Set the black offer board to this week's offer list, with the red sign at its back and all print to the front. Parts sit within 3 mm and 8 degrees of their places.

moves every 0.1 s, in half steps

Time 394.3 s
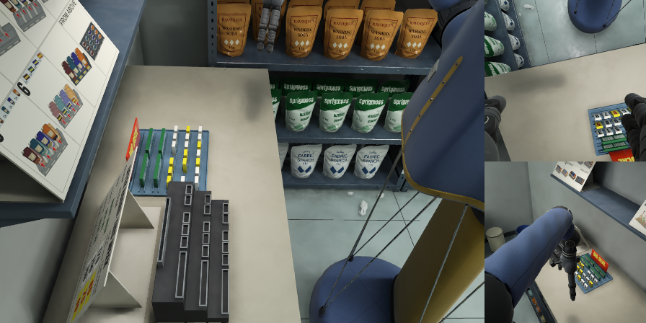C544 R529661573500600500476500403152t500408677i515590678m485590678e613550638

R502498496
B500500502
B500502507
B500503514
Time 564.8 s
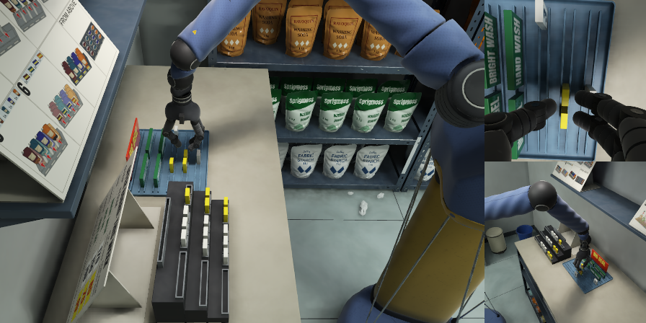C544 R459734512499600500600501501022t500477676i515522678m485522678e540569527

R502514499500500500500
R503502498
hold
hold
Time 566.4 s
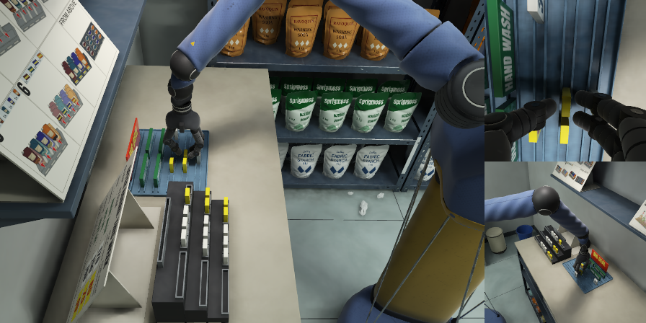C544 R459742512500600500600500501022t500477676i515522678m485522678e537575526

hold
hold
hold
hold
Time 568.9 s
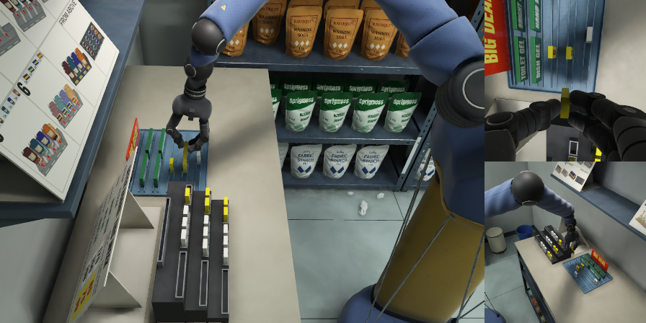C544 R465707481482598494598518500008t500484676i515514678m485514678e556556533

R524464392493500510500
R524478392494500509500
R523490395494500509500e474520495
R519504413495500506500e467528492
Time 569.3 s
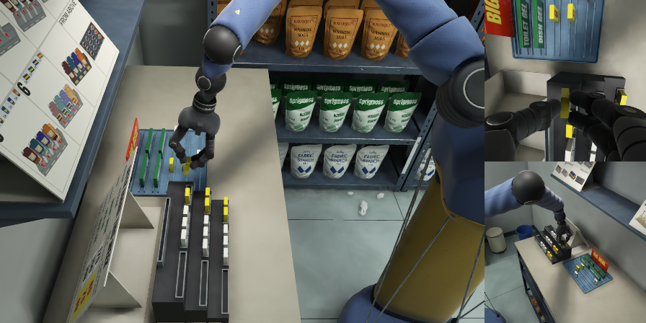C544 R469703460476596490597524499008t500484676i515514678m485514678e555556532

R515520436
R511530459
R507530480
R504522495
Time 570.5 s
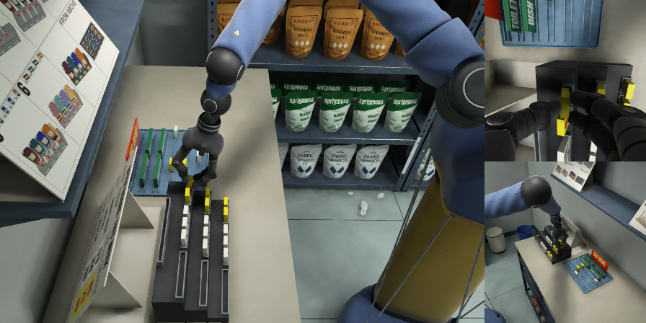C544 R471713453474596489596526498008t500484676i515514678m485514678e547562530

R508498504500500500500
R506498505500500497500
R500500503503500488500
R492502496506498481500
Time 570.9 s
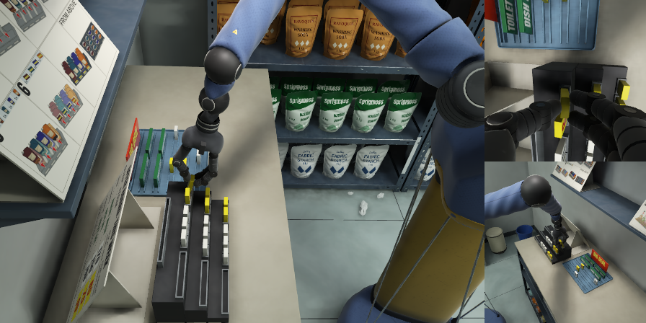C544 R471713454479597490598521498008t500484676i515514678m485514678e547562529

R488506491510498477500
R487506492512498476500
R488506491512500479500
R492504493509500486500
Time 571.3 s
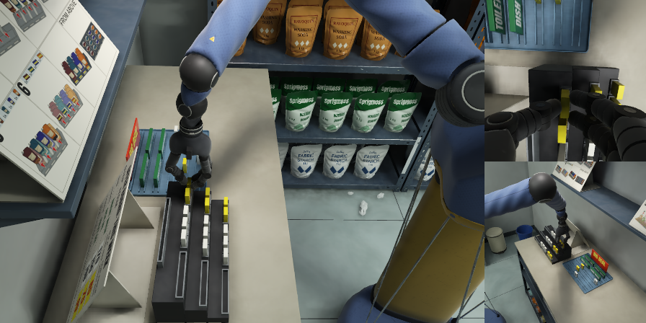C544 R469715452495600497600505500008t500484676i515514678m485514678e537563520

R496502495506500491500
hold
hold
R503498500
Rt500505498i500497499m500495498
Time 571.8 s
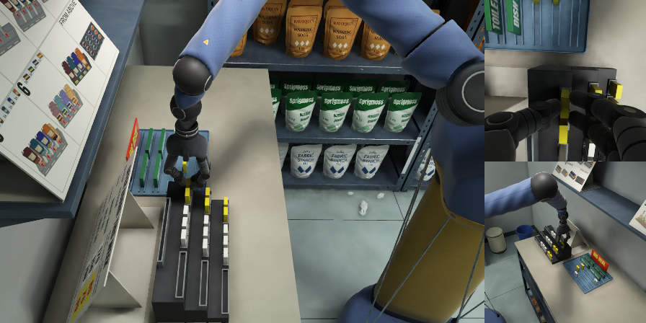C544 R469715452498600499600502500008t500484676i515514678m485514678e534564517

Rt500502500i500499500m500498500
Rt500499500i500501500m500501500
Rt500498500i500502500m500502500
Rt500497500i500503500m500504500
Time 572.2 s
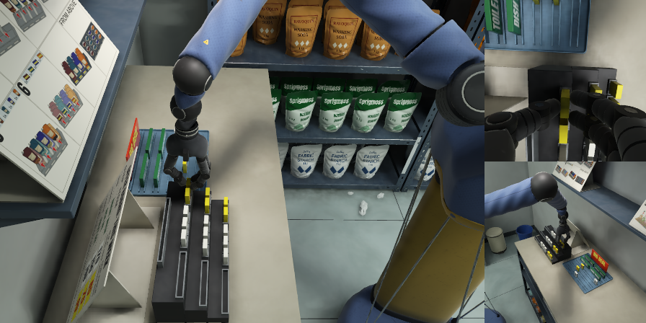C544 R468715452498600499600502500011t500482676i515515678m485516678e534564517

Rt500496500i500504500m500505500
Rt500496500i500505500m500505500
Rt500497500
hold
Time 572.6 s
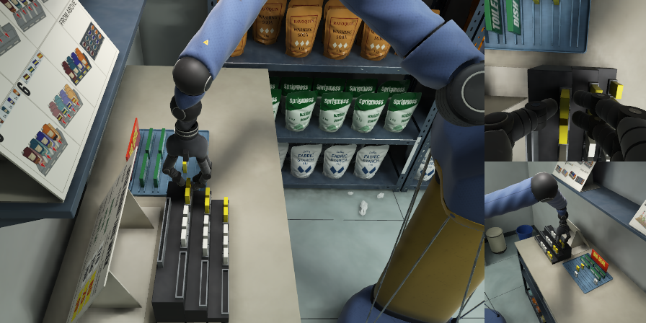C544 R468716452498600499600502500020t500478676i515520678m485521678e534564517

hold
R503494500i500501500
R503476500
R500458503501500502500e509492506
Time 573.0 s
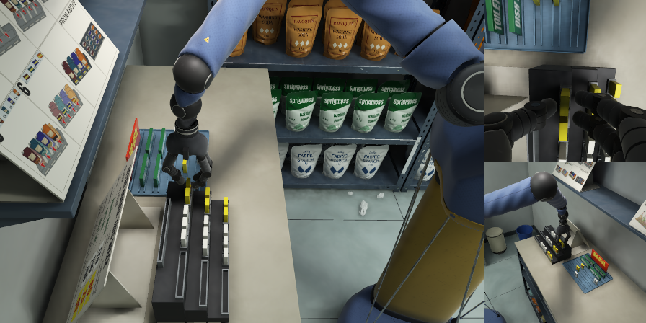C544 R468713452497600499600503500022t500477676i515522678m485521678e535563517

R488452514501500504500
R474460529
R454476552499500506500
R441492567500500510500
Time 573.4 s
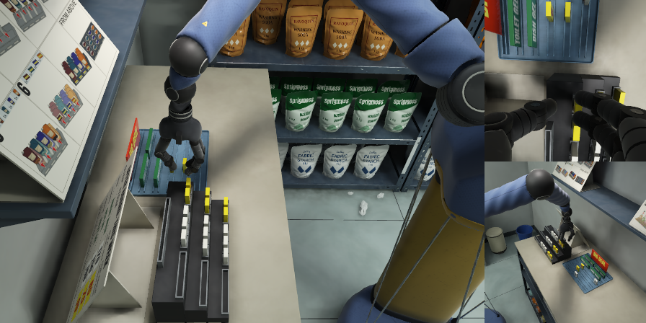C544 R461706460494600499600506500022t500477676i515522678m485521678e539560519

R432502579501500512500
R427508583501500514500e501516512
R427510585502500516500e498522514
R428510584500500517500
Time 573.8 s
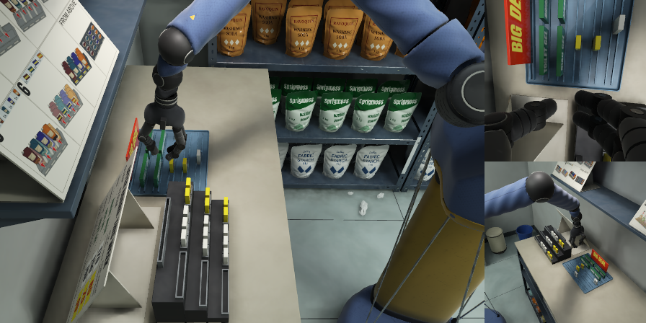C544 R445708478485599499599515501022t500477676i515522678m485521678e540561522

R429510581500500517500
R427512583500500517500
R427510583502500516500
R429510581502500516500
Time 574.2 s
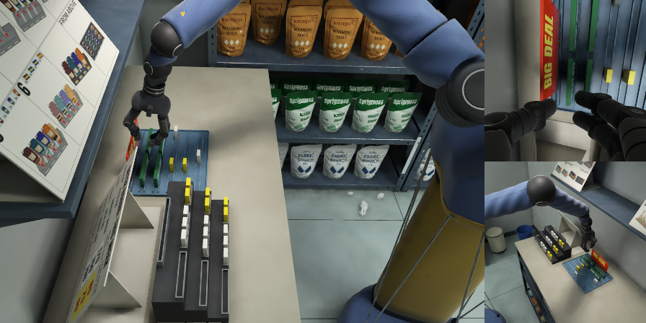C544 R430711495475597500597525501022t500477676i515522678m485521678e540564524

R431510577502500513500e481540504
R437512570501500512500
R451514555
R500498497500500500500
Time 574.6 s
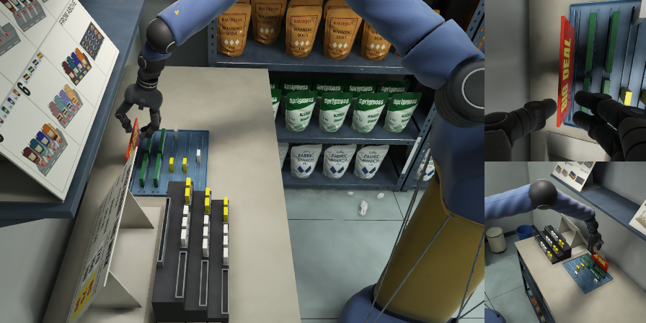C544 R423712503471596500596529501022t500477676i515522678m485521678e539568525

hold
hold
hold
hold
R502498499500500510500
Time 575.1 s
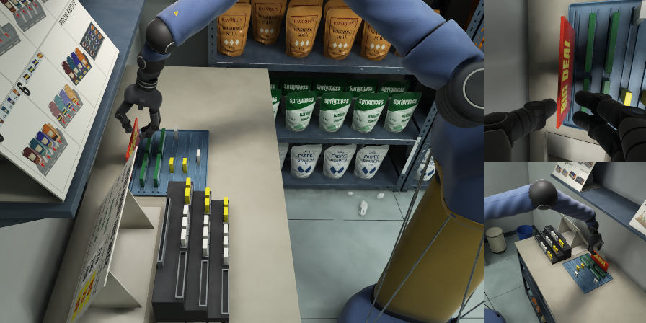C544 R422713504471596500596529501022t500477676i515522678m485521678e538569525

R500500500500500517500
R496502508500500523500
R489504516501500524500
R481508524500500523500
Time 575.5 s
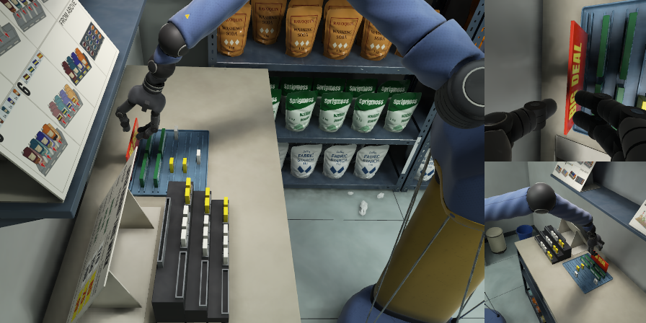C544 R420714506456590500590544502022t500477676i515522678m485521678e543569530

R476512528499500518500
R477510522500500513500
R484506515
R492500506
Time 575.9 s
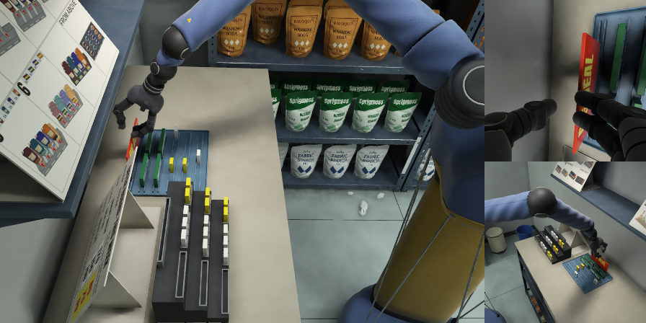C544 R415716511450587500587550501022t500477676i515522678m485521678e544573532

hold
hold
hold
hold
hold
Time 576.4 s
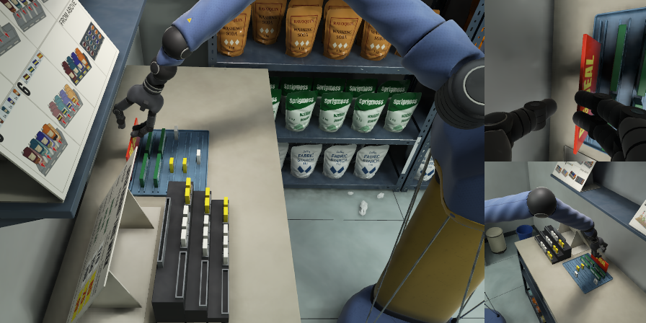C544 R415716511450587500587550501022t500477676i515522678m485521678e544573532

hold
Re494520502
hold
Re496520498
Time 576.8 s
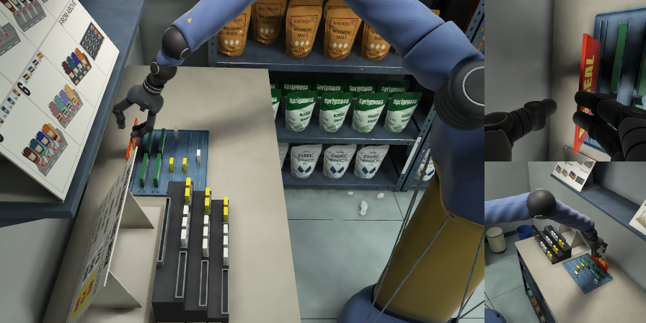C544 R415716511450587500586550501022t500477676i515522678m485521678e544574533

R502494499e496518495
Re499522496
Re499522496
Re499526496
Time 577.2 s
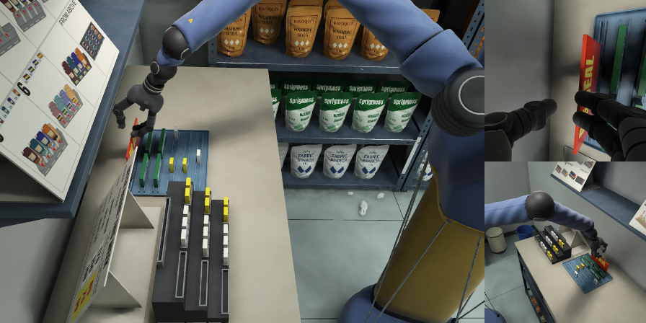C544 R415716511450587500587550501022t500477676i515522678m485521678e546576533

Re500528497
Re502528496
Re502530496
Re502530496
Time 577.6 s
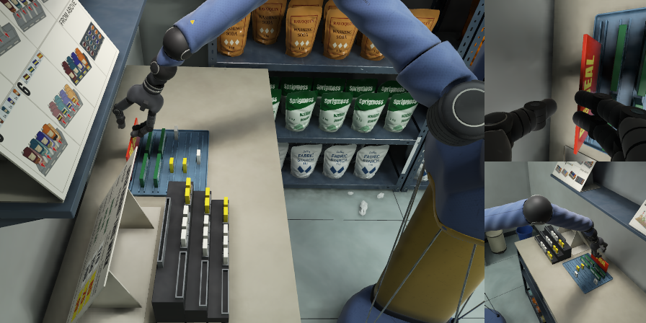C544 R415716511450586500586550501022t500477676i515522678m485521678e549580533

Re502530496
Re502530496
Re501530494
Re501530494
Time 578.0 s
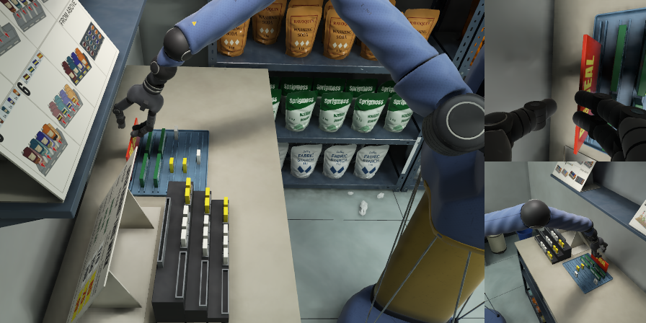C544 R415716511450586500586550501022t500477676i515522678m485521678e551584533

Re501530494
Re501530494
Re501530494
R502498499e501530494
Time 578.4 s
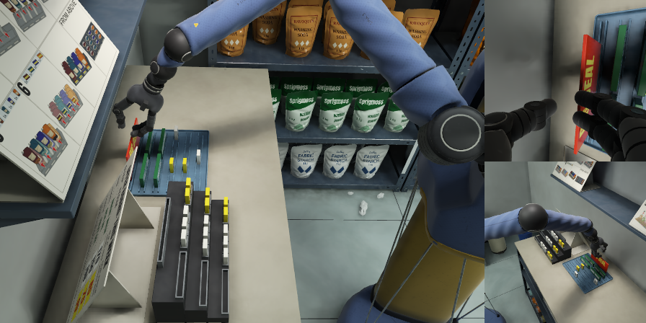C544 R415716511450586500586550501022t500477676i515522678m485521678e554588533

Re500530493
Re500530493
Re501532494
Re501532494
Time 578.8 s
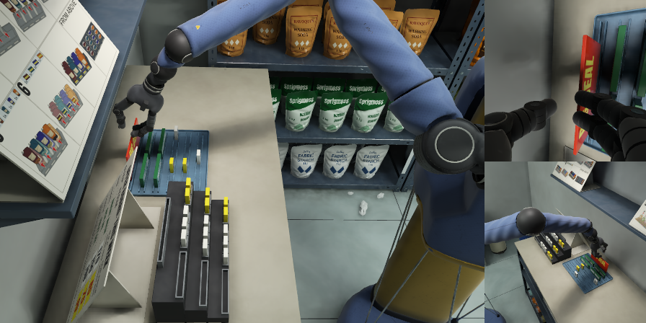C544 R415716511450586500586550501022t500477676i515522678m485521678e557592532

Re498528494
R500498497e495524494
Re492520496
hold
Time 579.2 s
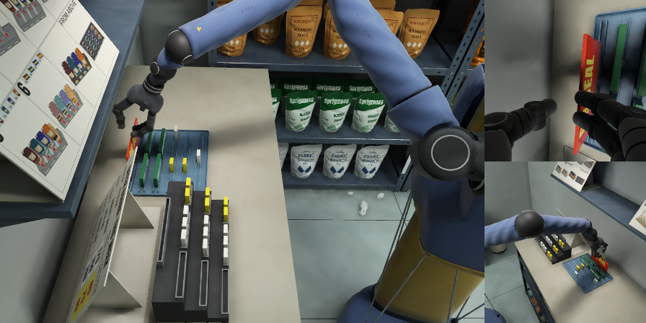C544 R415716511450586500586550501022t500477676i515522678m485521678e558595531

R502498499
hold
hold
hold
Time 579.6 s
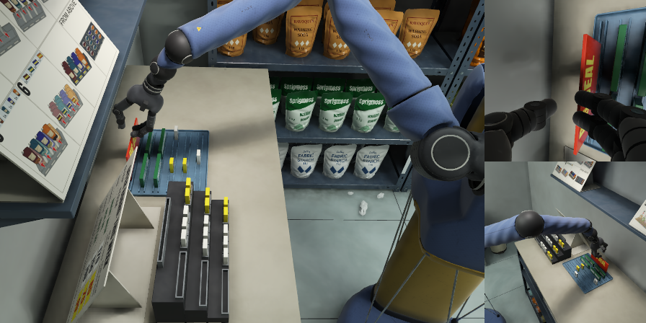C544 R415716511450587500587550501022t500477676i515522678m485521678e558596531

R506522498499500486500
R510548497500500470500
R504564495501500464500
R496562495501500464500
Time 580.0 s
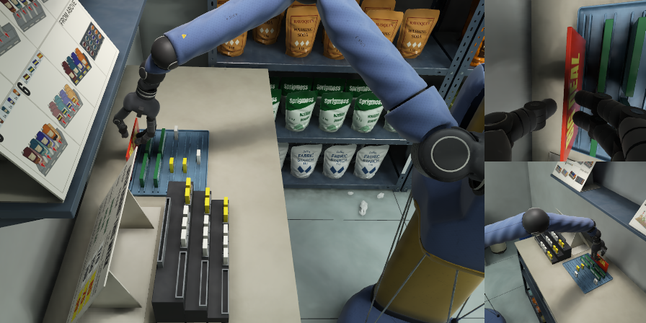C544 R416727511468595499595532501022t500477676i515522678m485521678e549598525

R496552498501500462500
R496542498503500460500
R496530498502500463500
R496520498502500469500
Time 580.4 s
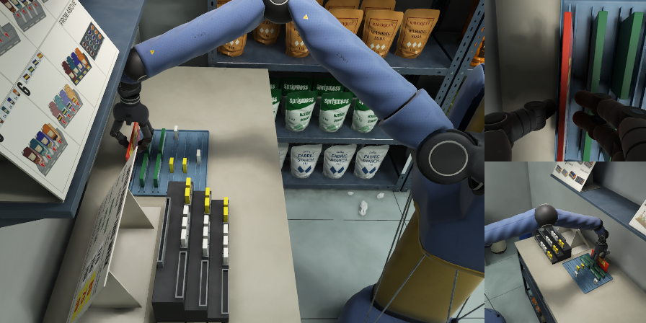C544 R415736511494600499600506502022t500477676i515522678m485521678e530605509

R499508498
R503500500501500494500
hold
hold
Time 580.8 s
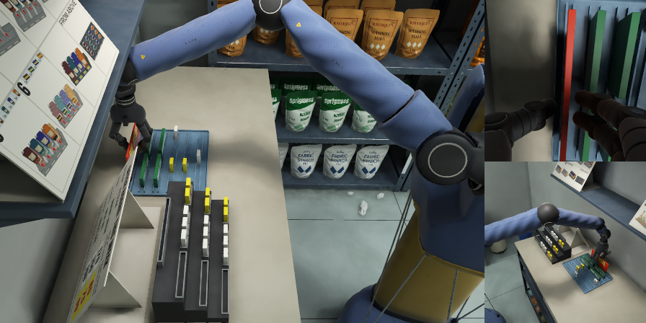C544 R416736511499600499600501502022t500477676i515522678m485521678e525607504

hold
hold
R501500502
hold
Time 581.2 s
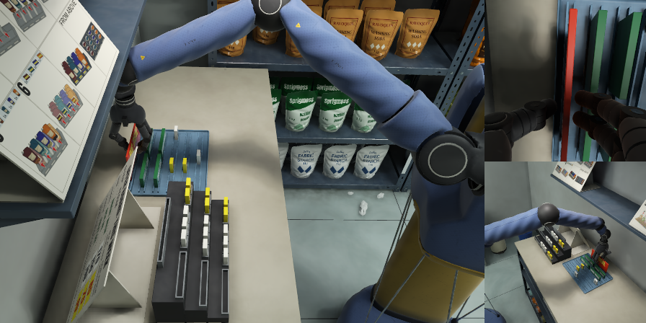C544 R415737511499600499600501502022t500477676i515522678m485521678e525607503

R501498502
hold
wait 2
Rt500505500i500496500m500494500
hold
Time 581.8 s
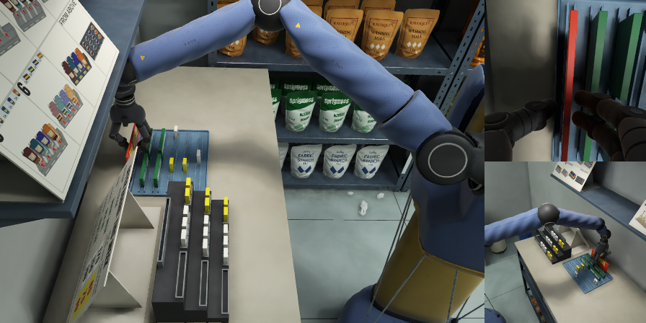C544 R415737511499600499600501502017t500480676i515520678m485519678e525607503

Rt500505500i500496500m500494499
Rt500505500i500496500m500494499
Rt500505500i500496500m500495500
Rt500505500i500496500m500496500
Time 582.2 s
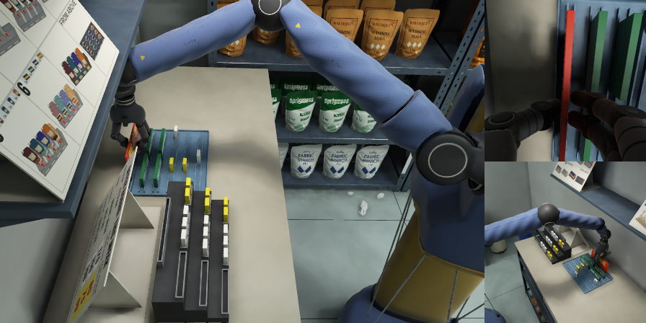C544 R415737511499600499600501502006t500486677i515515678m485513678e525607503

Rt500505500i500496500m500495500
Rt500499500i500496500m500501500
Ri500495500m500500499
Rt500505498i500498499m500496498
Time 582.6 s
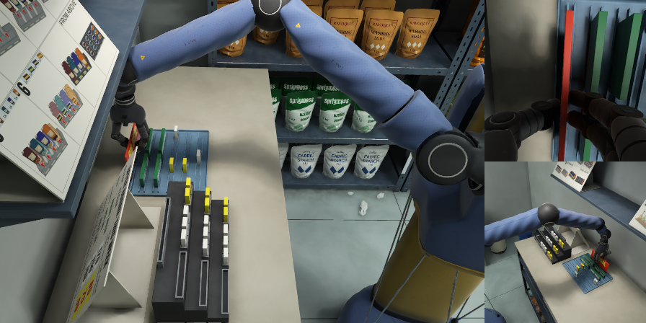C544 R415737511499600499600501502005t500485677i515511678m485512678e525607503

Rt500513495i500495497m500490497
Rt500520492i500490495m500486495
R504484499t500520490i500487494m500484493
R506464501500500503500t500519491
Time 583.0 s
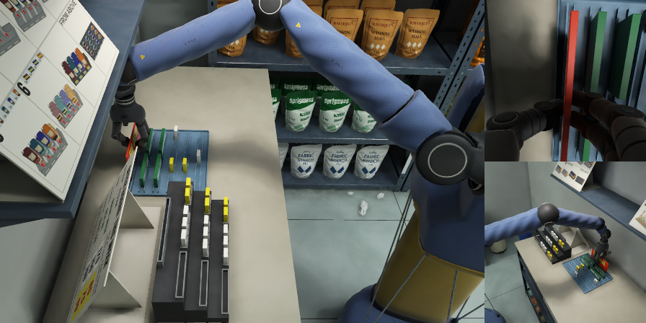C544 R415735511499600499600501502000t500489676i515512677m485512678e525607503

R513448500498500511500t500518491
R526446501494500525500e566462558
R537448500490500533500m500484493e595458583
R546452495486500535500e606472598
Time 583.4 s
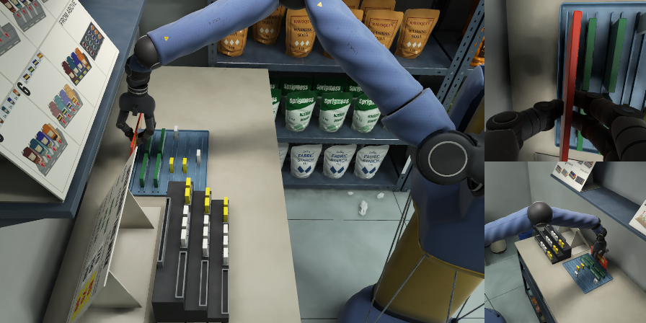C544 R420725511481598495598519501000t500489676i515512677m485511678e540597514

R550452480487500530500e598490594
R556450465493500518500e577490565
R563444447496500508500
R569442435
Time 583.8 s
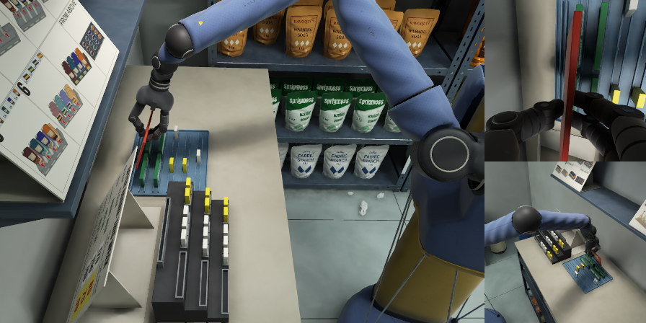C544 R432715503469595491595531500000t500489676i515512677m485511678e560591528

R575448431
R579454428
R577458427
R576460425501500494500
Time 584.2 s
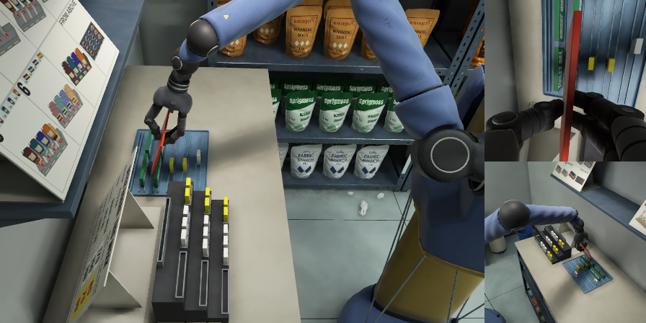C544 R447706488469595492595531500000t500489676i515512677m485511678e572582529

R571462421498498491500e516480491
R566466415498498491500e502516516
R561466411500500490500e483554538
R551468409500500490500e460576540
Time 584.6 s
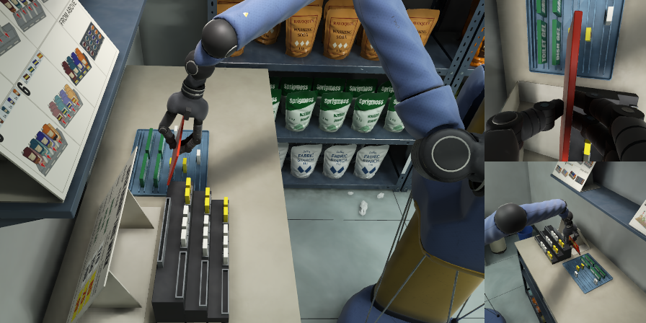C544 R461698471474596492596526500000t500489676i515512677m485511678e575583532

R541472401500498490500e434588529
R529476393500498490500e420572503
R516482388500500490500e415534467
R502488386501500492500e414508439
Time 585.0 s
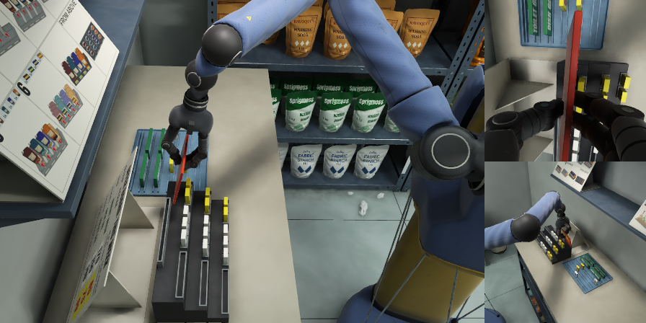C544 R466694450479597491598521500000t500489676i515512677m485511678e563596535

R491492384500500493500m500483493
R480498387499500496500
R478500394
R479500406
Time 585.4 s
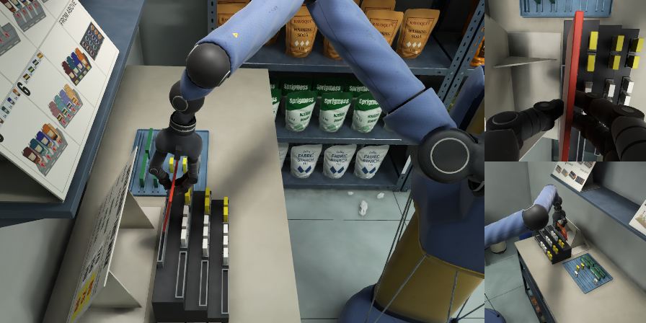C544 R461694427482598492598518500000t500489676i515512677m485511678e547596521

R484502422e447502443
R489508438e460496450
R496514461
R498520481
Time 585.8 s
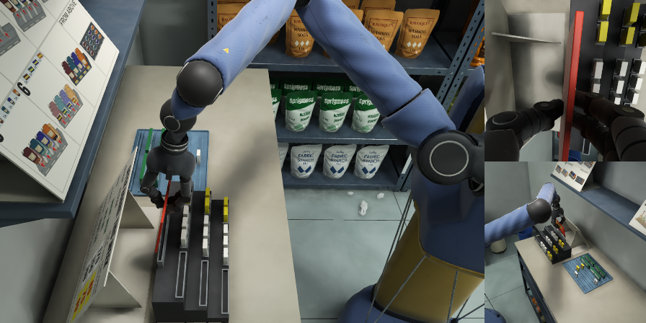C544 R458697415482598492598518500000t500489676i515512677m485511678e538595511

R500518497
hold
hold
hold
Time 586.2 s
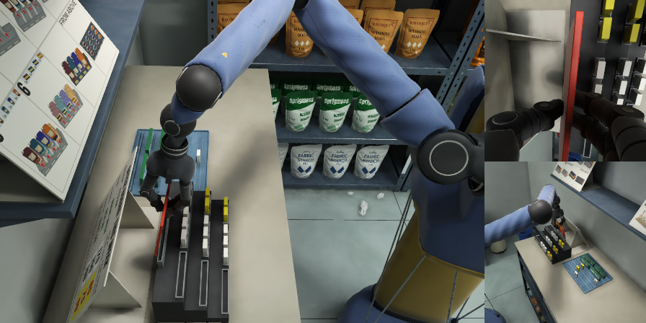C544 R458699415482598491598518501000t500489676i515512677m485511678e537596511

hold
hold
R504496502t500517492m500483492
hold
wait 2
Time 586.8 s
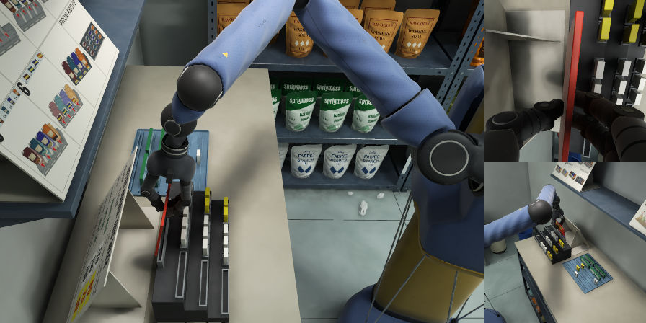C544 R458699415482598491598518501000t500489676i515512677m485511678e538596511

R507502500502496499500
R509508498
R509506498
R507502500499502498500
